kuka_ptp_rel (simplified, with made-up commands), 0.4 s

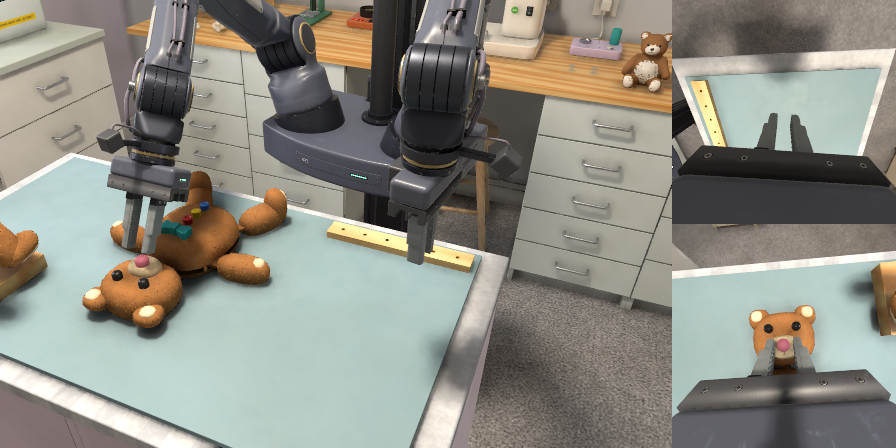R joints -12 54 13 71 -52 41 38, 676 -37 113, 49 7 -87, 15 -99 0, 25. L joints -5 38 -29 63 -2 77 74, 561 363 184, 0 0 -100, 100 1 0, 18. Torso joints 521. Base. Camera 1127 583 625, -71 -43 -56, -52 85 0

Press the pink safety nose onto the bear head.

R: PTP_REL {A1 7.05, A2 -11.86, A3 4.13, A4 9.58, A5 7.95, A6 8.83, A7 -9.12}
L: PTP_REL {A1 0.02, A2 0.04, A3 0.01, A4 -0.06, A5 0.01, A6 0.03, A7 -0.01}
